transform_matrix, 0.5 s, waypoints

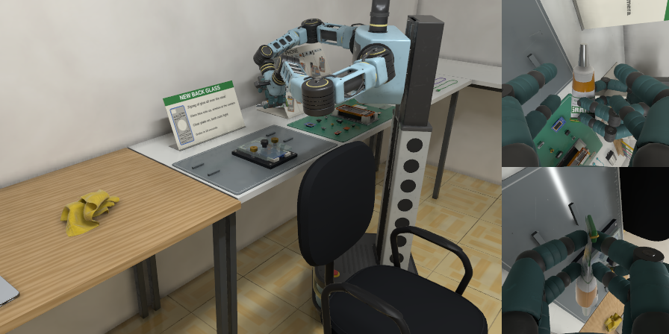R 401 -59 129, -35 62 -70, -36 60 71, 0, tips 19 -4 129, 19 9 129, -19 13 129, -19 -11 130. L 440 10 168, 35 -61 -71, 35 -61 71, 53, tips 18 35 131, 19 -35 131, -19 -34 131, -19 34 131. Base. Camera 301 1733 685, 11 -90 -43, -99 -12 0
right matrix: -0.865 -0.365 -0.345 0.401 -0.502 0.600 0.623 -0.059 -0.020 0.712 -0.702 0.129; gripper: 0.000; thumb: 0.019 -0.004 0.129; index: 0.019 0.009 0.129; middle: -0.019 0.013 0.129; ring: -0.019 -0.011 0.130
left matrix: 0.865 0.355 0.354 0.440 0.501 -0.612 -0.612 0.010 -0.001 0.707 -0.707 0.168; gripper: 0.053; thumb: 0.018 0.035 0.131; index: 0.019 -0.035 0.131; middle: -0.019 -0.034 0.131; ring: -0.019 0.034 0.131
base: 0.000 0.000 0.000

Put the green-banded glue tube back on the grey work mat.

right matrix: -0.865 -0.365 -0.345 0.401 -0.502 0.599 0.624 -0.059 -0.021 0.712 -0.702 0.130; thumb: 0.020 0.005 0.125; index: 0.018 -0.008 0.120; middle: -0.020 -0.007 0.120; ring: -0.020 0.008 0.120
left matrix: 0.869 0.350 0.349 0.448 0.494 -0.615 -0.615 -0.007 0.000 0.707 -0.707 0.147; gripper: 0.051; thumb: 0.018 0.034 0.131; index: 0.019 -0.034 0.131; middle: -0.019 -0.033 0.131; ring: -0.019 0.033 0.131
